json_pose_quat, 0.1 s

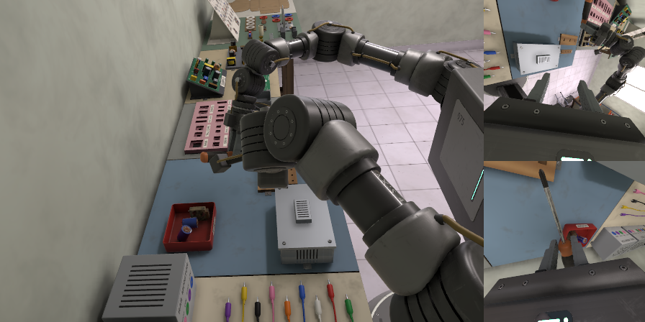R 665 -193 149, 24 48 -84, -54 79 30, 25. L 520 107 355, 0 -71 -71, 0 -71 71, 55. Camera 483 650 782, 15 -78 -61, -99 -11 -10
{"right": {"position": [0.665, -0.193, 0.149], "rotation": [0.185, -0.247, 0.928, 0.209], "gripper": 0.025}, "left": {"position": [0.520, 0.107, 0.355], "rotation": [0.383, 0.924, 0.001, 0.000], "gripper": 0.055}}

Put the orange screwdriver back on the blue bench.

{"right": {"position": [0.706, -0.237, 0.131], "rotation": [0.151, -0.113, 0.972, 0.138], "gripper": 0.000}, "left": {"position": [0.520, 0.106, 0.355]}}
